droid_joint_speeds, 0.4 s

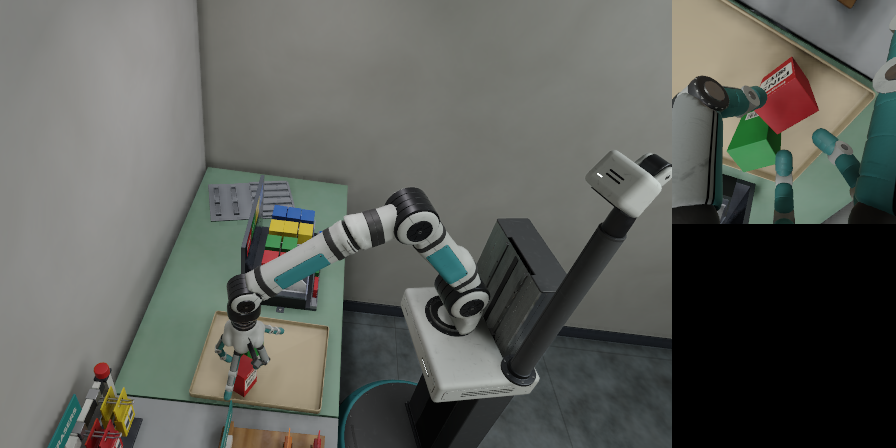R joints -5 31 93 0 56 44, 631 55 133, -1 -1 -100, 78 -62 0, 58, tips 0 -37 147, 112 -37 130, 21 30 147, -22 31 147, -112 -36 130. Torso joints 683. Base. Camera 654 774 1228, -21 -73 -65, -98 16 13

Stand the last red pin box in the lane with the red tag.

[-0.01, 0.01, -0.01, 0.00, 0.00, 0.01, 0.63, 0.000, 0.000, 0.000, 0.000, 0.000, 0.000, 0.000, 0.000, 0.000, 0.000, 0.000, 0.000, 0.000, 0.000, 0.000, 0.000, 0.000, 0.000, 0.000]
